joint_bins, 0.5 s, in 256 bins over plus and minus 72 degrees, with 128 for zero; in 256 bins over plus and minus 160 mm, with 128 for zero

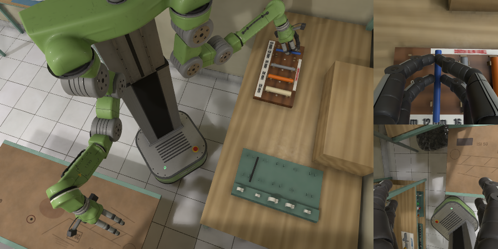R joints 40 -27 75 77 135 142 -131, 420 -421 137, 30 -2 -95, -72 -66 -21, 126, tips 18 -74 147, 18 74 147, -18 74 147, -18 -74 147. L joints 93 -13 74 45 59 -101 70, 174 719 94, 45 36 -82, 63 -78 0, 0, tips 18 4 146, 18 -9 146, -18 -8 146, -18 15 146. Torso joints 731. Base. Camera 654 -120 1094, -38 16 -91, 52 85 -7

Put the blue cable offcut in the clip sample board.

128 128 128 128 128 128 128 255 128 128 128 128 128 128 128 128 128 128 128 128 128 128 123 128 125 134 125 0 128 128 128 128 128 128 128 128 128 128 128 128 128 128 128 128
